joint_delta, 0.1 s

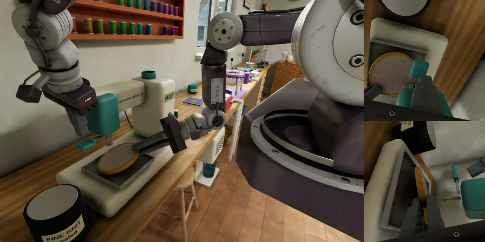R joints -20 83 103 144 76 -93, 477 117 114, 53 79 -33, 18 27 95, 10. L joints 15 46 94 32 29 -118, 540 242 207, 29 -20 -94, 94 25 24, 0. Torso joints 744. Camera 71 423 444, 56 -72 -42, -78 -63 4

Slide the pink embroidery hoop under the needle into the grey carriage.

R497501494503496503524
